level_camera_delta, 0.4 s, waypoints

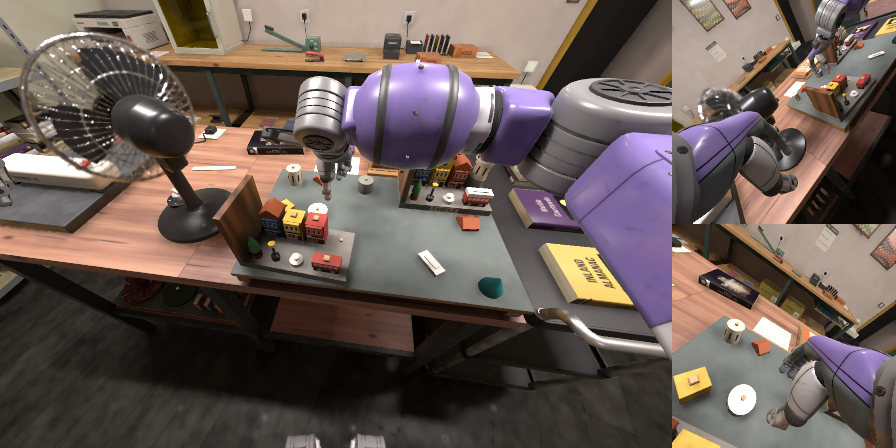R -10 322 404, -1 100 0, 24 0 97, 56, tips 15 11 124, 24 81 125, 6 82 125, -10 40 66. L -431 183 189, 0 100 0, -49 0 -87, 29, tips 15 -24 124, 24 -68 125, 6 -70 125, -10 -40 66. Base. Head 0 49. Camera 466, 0 75 66, 100 0 0

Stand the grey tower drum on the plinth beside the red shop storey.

R593539598500505499501t500500500i500500500m500500500r500500500 L500500500500500500499t500500500i500500500m500499500r500500500
